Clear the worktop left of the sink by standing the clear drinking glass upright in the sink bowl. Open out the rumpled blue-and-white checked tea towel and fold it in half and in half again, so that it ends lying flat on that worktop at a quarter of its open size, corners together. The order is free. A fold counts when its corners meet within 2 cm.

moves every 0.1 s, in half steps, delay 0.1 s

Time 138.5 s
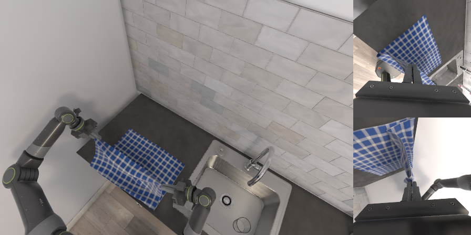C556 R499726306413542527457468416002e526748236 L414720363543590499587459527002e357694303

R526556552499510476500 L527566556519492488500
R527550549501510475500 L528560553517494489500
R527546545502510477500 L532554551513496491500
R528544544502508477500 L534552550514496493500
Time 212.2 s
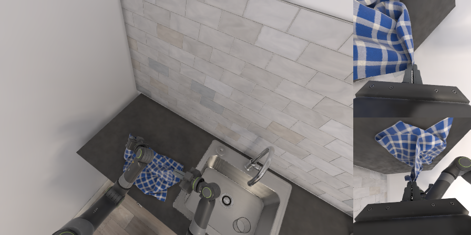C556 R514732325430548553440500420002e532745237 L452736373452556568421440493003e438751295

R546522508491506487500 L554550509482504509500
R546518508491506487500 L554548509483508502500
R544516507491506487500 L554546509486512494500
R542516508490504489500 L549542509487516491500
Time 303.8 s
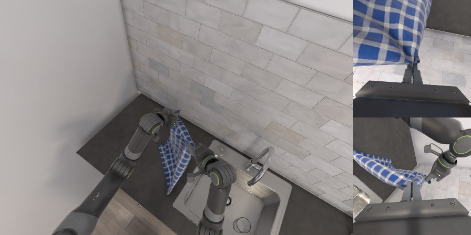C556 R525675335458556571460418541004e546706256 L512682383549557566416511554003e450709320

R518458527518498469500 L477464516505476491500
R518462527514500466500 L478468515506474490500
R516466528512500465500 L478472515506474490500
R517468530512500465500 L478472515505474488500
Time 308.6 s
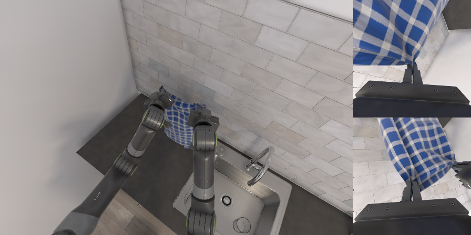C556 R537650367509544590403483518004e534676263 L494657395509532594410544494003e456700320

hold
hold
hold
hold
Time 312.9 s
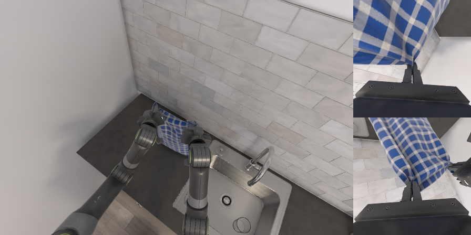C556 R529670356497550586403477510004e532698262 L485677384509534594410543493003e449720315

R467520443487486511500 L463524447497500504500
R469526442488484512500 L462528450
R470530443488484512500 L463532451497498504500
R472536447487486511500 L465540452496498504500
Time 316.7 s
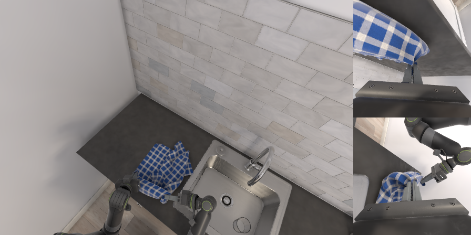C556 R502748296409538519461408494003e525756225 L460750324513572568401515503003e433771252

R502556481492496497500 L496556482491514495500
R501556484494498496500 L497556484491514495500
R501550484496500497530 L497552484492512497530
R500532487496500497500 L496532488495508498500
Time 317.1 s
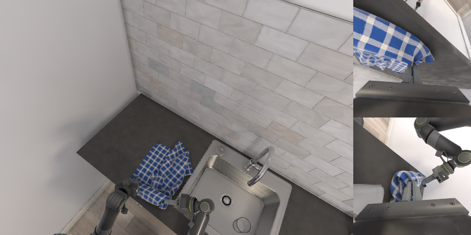C556 R502760293409540514459409497003e523759221 L460762321522576561403519511003e420773246

hold
hold
hold
hold
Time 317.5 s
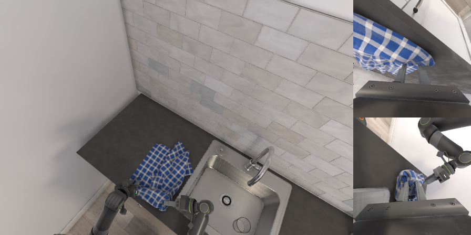C556 R502762292410541514458409498025e523760220 L459765320524577560403520513034e415773244

hold
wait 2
L501500497
hold
hold
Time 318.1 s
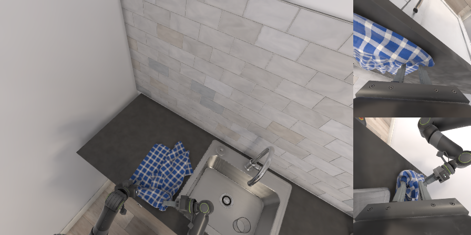C556 R502762292410541514458409498033e522760220 L460765320524577560403520514033e415773244

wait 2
R505496497501500502503 L499494498500500500503
R523478493 L490478503
R545458491500500500505 L481462507500500500504
R554446491 L480456514497502499500
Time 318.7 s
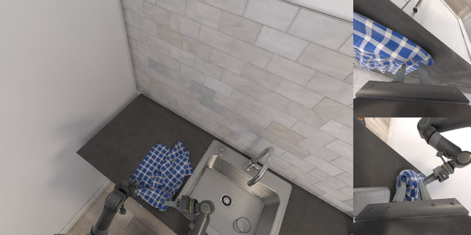C556 R505760291409540514459409498033e525760220 L459763320524577560403520514033e413773247

R558444491 L484458517496504497505
R564440498 L486462520494506496500
R566438503502500499500 L490464525489508496500
R554456509506504490500 L495466531487510495500
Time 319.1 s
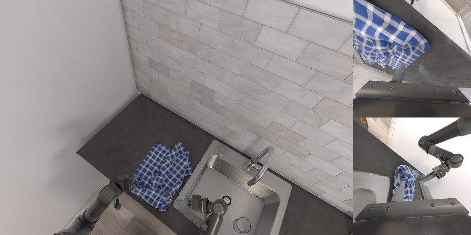C556 R518748291410540514459409498038e540755222 L455754324527578557404522516038e399766268

R537476513513508480503 L501470533483512493500
R524488513515510477500 L502472535482514491500
R519494511516510474500 L502472535482516491500
R519494511517510471500 L504474531482516491500
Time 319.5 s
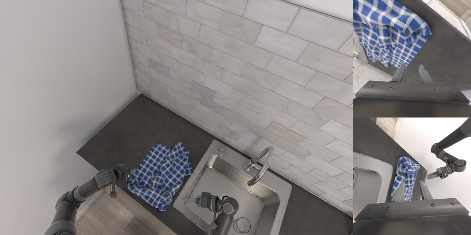C556 R527742294416550522448415493038e548751223 L454748332535583544406529521038e381748289

R520494514517510471500 L507474532482514491500
R521496516518510473500 L510474533483514493500
R521494516518510473500 L510476533486514494503
R520494517517510471500 L511476535490514498500
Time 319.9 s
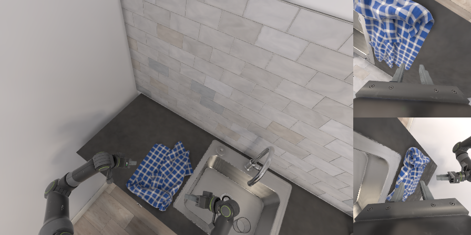C556 R532741298431563536430430487041e547750224 L456743341544585528411538526038e375734299

R520494517517512471503 L512476539496516504504
R521494516518512473500 L519478538501516511500
R524494517516510474504 L523480538505514515504
R524492517515510472500 L526480539508514516500
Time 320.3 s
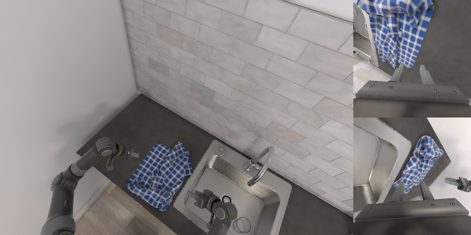C556 R536740302449570550416448486041e545751225 L458738350545587518414537535042e383731307

R521490516517510471504 L526480539508516516500
R520492517518510473500 L526482539509516518500
R519492515516510474500 L526482534508514516500
R512494507510506484500 L516488519505508511500
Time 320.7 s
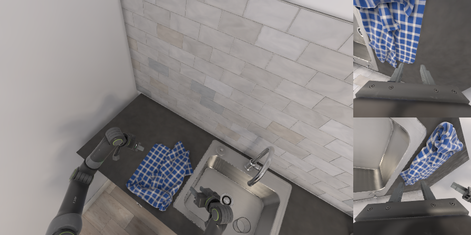C556 R541738307468571562406469487046e539752226 L464734359536592518415524547045e401731314

L504494503502502504503
L500498496
hold
hold
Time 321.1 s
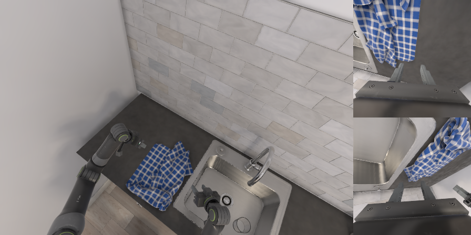C556 R543738308475571566404476489046e537753226 L466733362532593519416519550048e407730315

hold
hold
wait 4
L509506478507494496500
L516516461512488492500
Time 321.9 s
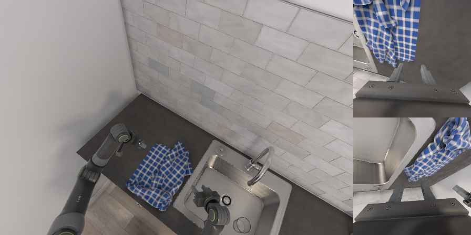C556 R543738308475571566404476489046e537753226 L466733362532593520415519550048e407730315

L517520454511486490500
L516520452512486492500
L524530439513482491500
L532540424517478489500
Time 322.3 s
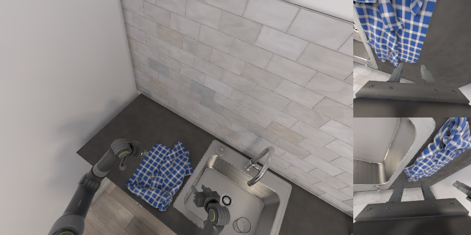C556 R542738308475571566404476489046e537753226 L470738351535588532412520542048e407740308

L533546421519474493500
L530548425517474498500
L525550434509474505500
L522552445503476510500
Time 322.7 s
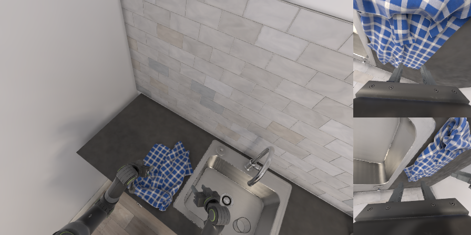C556 R543738308475571566404476489046e537753226 L477749335531581549406520527048e424761284

L518556451492478511500
L515554454485480510500
L509532473489488505500
L502508490
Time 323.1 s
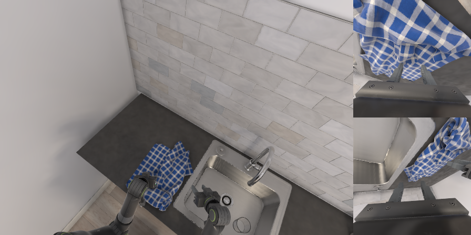C556 R543738308474571566404476489046e537753226 L482761325518586547402514511048e444767258

hold
hold
hold
hold
L500500500
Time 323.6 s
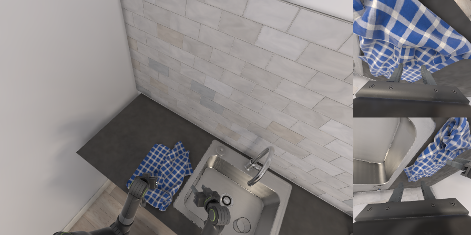C556 R543738308474571566404476489046e537753226 L482761325517587547401514510048e445767257

hold
hold
hold
L501504497501512506503
L504510494501524511505
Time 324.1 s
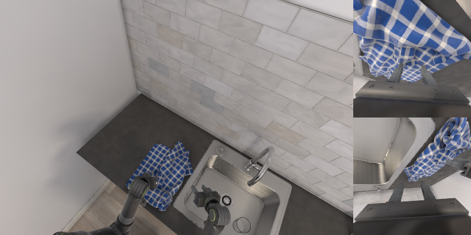C556 R543738308475571566404476489046e537753226 L482761325517587547402514510048e445767257

L505514493500528513500
L505514493502528513500
L504518494503522510500
L502522495501514506500
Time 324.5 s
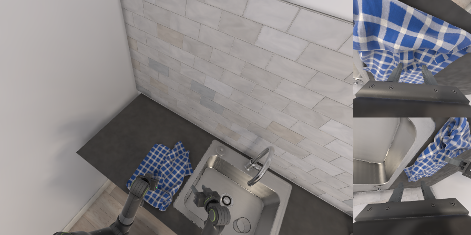C556 R543738308475571566404476489046e537753226 L483764324518588544405505530053e445767256

L502526495499506503500
L501526497
L499516498
hold
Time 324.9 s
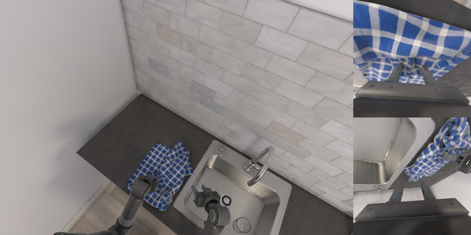C556 R543738308475571566404476489046e537753226 L484770324518588543407502536053e443768253

hold
L499500498500500500487
hold
hold
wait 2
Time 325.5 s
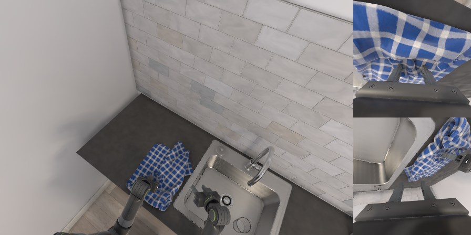C556 R543738308474571566404476489046e537753226 L484770324518588543407502536047e443768252

hold
L497498499500500500487
hold
hold
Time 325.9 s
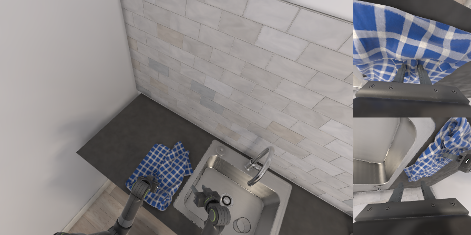C556 R543738308474571566404476489046e537753226 L483770324519588543407502536027e443768252

hold
hold
hold
hold
hold
hold
hold
hold
L499500498
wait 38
L499500498501500502490
L499500498501500502490
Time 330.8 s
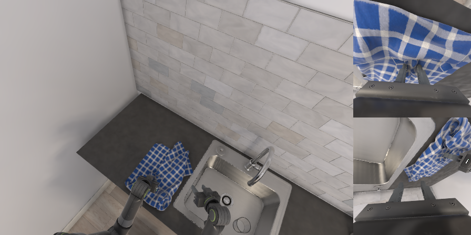C556 R543738308474571566404476489046e537753226 L483770324519588543407502536027e443768252

L499500498500500500490
hold
hold
L499498498500500500496
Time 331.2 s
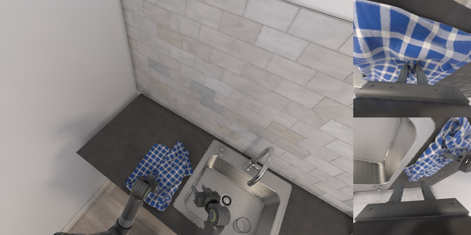C556 R543738308474571566404476489046e537753226 L483770324518588543407502536017e443768252

hold
hold
hold
hold
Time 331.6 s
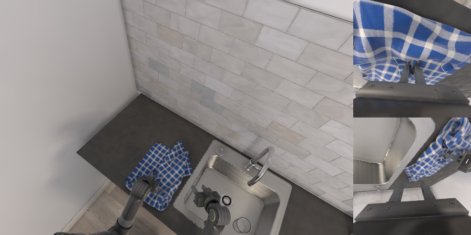C556 R543738308474571566404476489046e537753226 L483770324518588543407502536013e443768252

L497500499500500500494
L497500499500500500494
L499500498500500500495
hold
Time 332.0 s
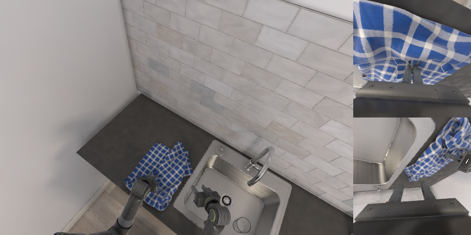C556 R543738308474571566404476489046e537753226 L483770324518588543407502536005e443768252

hold
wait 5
L500496500502500499500
L496476502505502493500
L494452505509502487500
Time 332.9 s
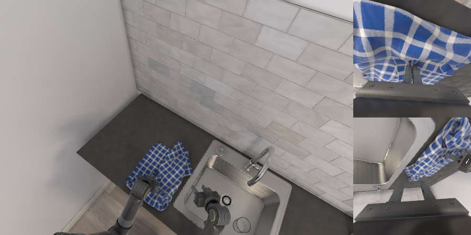C556 R543738308474571566404476489046e537753226 L483769324519588544407502536002e443768252

L492442506512502483500
L490442507512502483500
L485442510512502483500
L479442512509502482500
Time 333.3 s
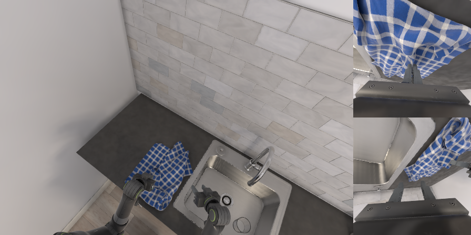C556 R543738308474571566404476489046e537753226 L482757326530581551408511538002e439768258

L472442516507502479500
L469444518506502477500
L464446518506502477500
L468448516505504478500
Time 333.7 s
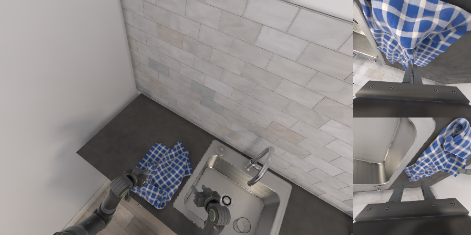C556 R543738308474571566404476488046e537753226 L475745330543572555411523540002e421766273

L481468507
L493488499500500496500
hold
hold
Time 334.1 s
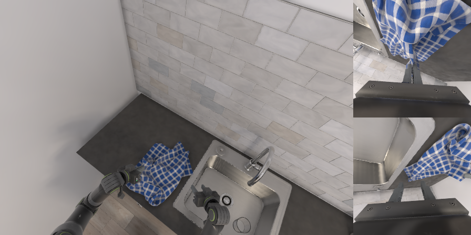C556 R542738308475571566404476489046e537753226 L471739331550567555414529542002e404760284

hold
hold
hold
hold
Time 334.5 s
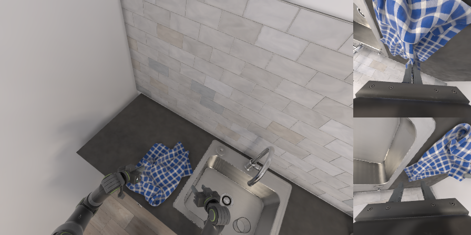C556 R543738308475571566404476489046e537753226 L472739331549567555414529542002e404760284

L500500496
hold
hold
hold
L466502499493506499500
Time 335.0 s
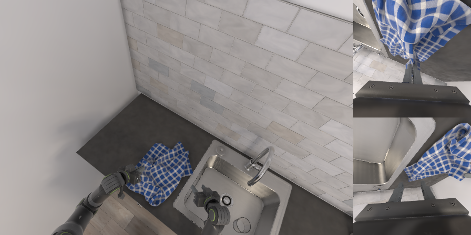C556 R543738308475571566404476489046e537753226 L471739331549567555414529542002e404760283

L432508498486512498500
L418512496481512498500
L420516492479512499500
L431522492481510503500
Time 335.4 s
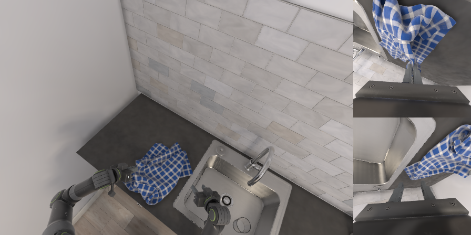C556 R542738308474571566404476488046e537753226 L460741331553571546417533544002e373743289

L442530491486508507500
L451540491487506511500
L456548493489504514500
L456550493491504513500
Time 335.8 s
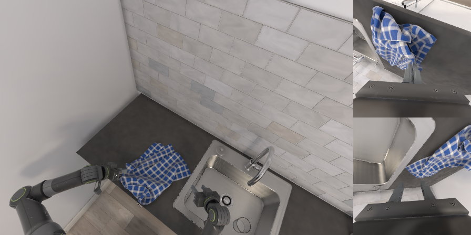C556 R543738308474571566404476489046e538753226 L446749330552579533418535545002e351721286

L460546491493504512500
L476526492495502509500
L493506495497500504500
hold
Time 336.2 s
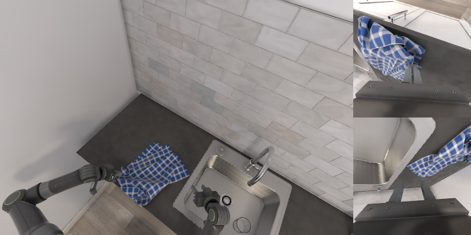C556 R542738308475571566404476489046e537753226 L438758329546585527416530545002e348720282

hold
hold
hold
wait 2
L503496496
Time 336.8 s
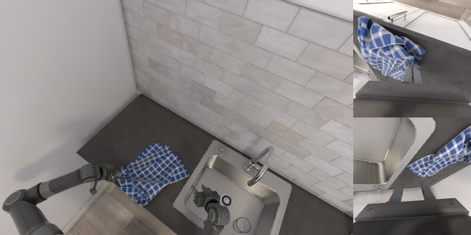C556 R542738308475571566404476489046e537753226 L438758329545585527416530545002e348720282

hold
hold
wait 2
L499512498
L502524499
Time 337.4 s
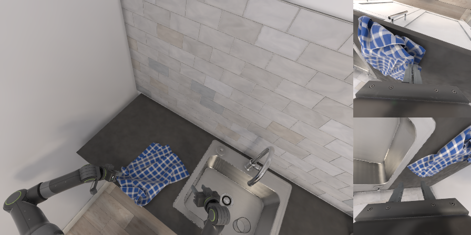C556 R543738308475571566404476489046e537753226 L439758329545585527416530545002e349720282

L503528501
L503524501500500500531
L502514499
hold
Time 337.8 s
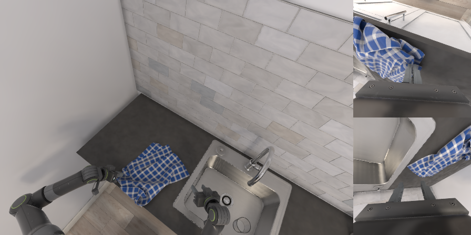C556 R543738308475571566404476489046e537753226 L439764329545585527416531545002e351729279

hold
hold
hold
hold
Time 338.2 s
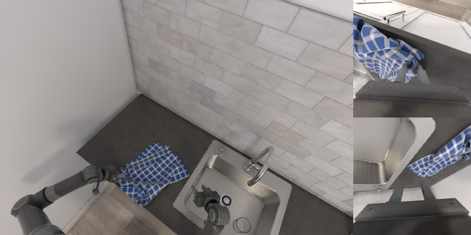C556 R543738308475571566404476489046e537753226 L439765329545585527416531545033e352730278

hold
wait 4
L499492498502500499503
L494466501
L490440507500500500504
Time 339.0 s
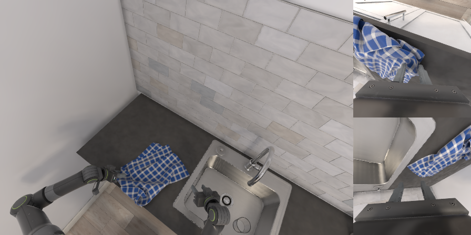C556 R543738308475571566404476489046e537753226 L439763329546585527416531545033e351729279

L501432520500502500500
L518438536500506500500
L536454556500510500500
L553472567500514500500
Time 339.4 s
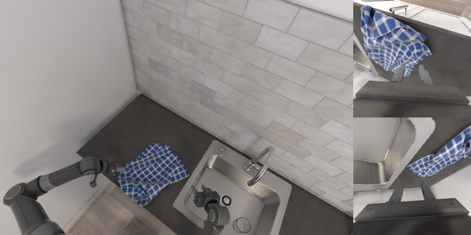C556 R542737308475571566404476489046e537753226 L441750336546585526417530548037e350715288

L564482571500516500500
L567484567503516501500
L568490560505516502500
L569498555509516505500
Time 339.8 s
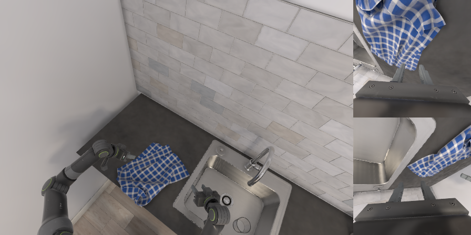C556 R543738308475571566404476489046e537753226 L455746353549585520424530557037e373731300

L571506550514516506500
L573512544517516507503
L572518542520514508500
L573520540520514508500
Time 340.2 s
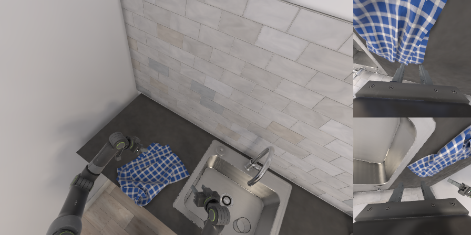C556 R543738308475571566404476489046e537753226 L471748364548585522431521570037e398739307

L572520538520516508500
L572520538520516508500
L572520538519514506500
L566520534517514507500
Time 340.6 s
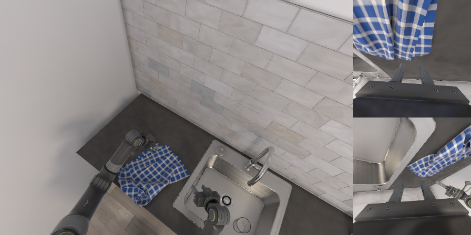C556 R543738308475571566404476489046e537753226 L490753374546584528441505581040e424741308

L539512521512508505500
hold
hold
hold
